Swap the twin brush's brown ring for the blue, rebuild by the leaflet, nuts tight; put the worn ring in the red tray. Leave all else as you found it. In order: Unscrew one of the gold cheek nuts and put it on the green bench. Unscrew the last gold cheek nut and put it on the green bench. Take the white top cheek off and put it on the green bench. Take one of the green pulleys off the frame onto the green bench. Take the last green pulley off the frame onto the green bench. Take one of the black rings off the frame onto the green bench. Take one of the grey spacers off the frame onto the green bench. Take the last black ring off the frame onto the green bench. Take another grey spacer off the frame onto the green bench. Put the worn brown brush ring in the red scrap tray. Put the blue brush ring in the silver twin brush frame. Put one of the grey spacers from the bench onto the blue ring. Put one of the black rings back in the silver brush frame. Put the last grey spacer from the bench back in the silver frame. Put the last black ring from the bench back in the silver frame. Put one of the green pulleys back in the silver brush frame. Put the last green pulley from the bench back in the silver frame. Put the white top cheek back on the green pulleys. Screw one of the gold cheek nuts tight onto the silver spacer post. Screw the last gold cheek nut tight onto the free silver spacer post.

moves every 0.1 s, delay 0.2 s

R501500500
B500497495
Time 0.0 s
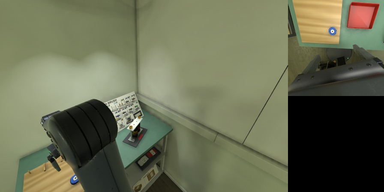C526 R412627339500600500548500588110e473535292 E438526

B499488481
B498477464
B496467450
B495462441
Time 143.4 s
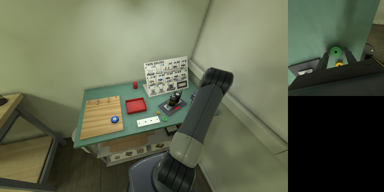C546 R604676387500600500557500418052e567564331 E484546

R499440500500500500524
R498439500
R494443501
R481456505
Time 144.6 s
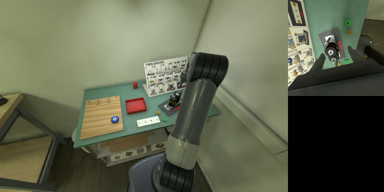C546 R572635399500600500557500418076e545547324 E484546

R495509501
R500505499
R500501499
hold
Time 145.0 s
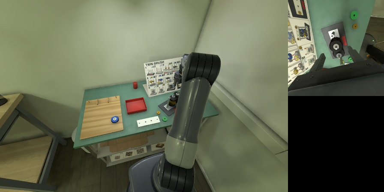C546 R566639400500600500557500418076e544548326 E484546

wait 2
R500504499
R500509499
R500517499
R500522499
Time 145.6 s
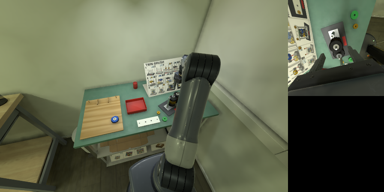C546 R566640400500600500557500418076e544549326 E484546

R501522499
R501518499
R500513499
R500508500
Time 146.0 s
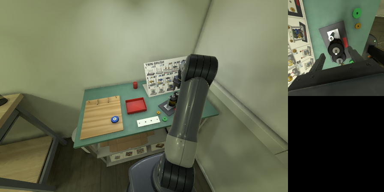C546 R566649400500600500557500418076e545552329 E484546

R500503499
hold
hold
R500499500500500500475
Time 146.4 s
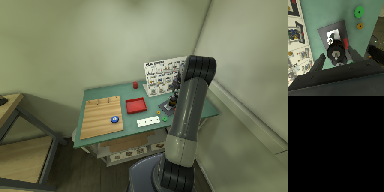C546 R566653400500600500557500418076e545552330 E484546

hold
hold
hold
hold
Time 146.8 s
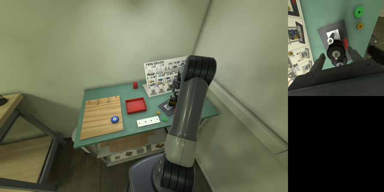C546 R566653400500600500557500418076e545553330 E484546

hold
hold
hold
hold
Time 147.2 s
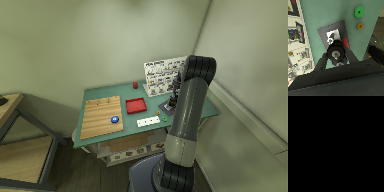C546 R566653400500600500557500418057e545553330 E484546

R500499499500500500492
hold
hold
hold
hold
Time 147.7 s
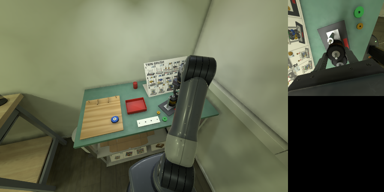C546 R566653400500600500557500418057e545553330 E484546

R500494499
R500487499
R500480499
R500476499
R499474499
R497475499
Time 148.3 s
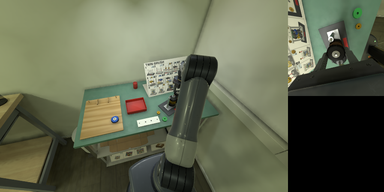C546 R566646400500600500557500418057e544550328 E484546

R492478498
R484482497
R470489495
R458495493
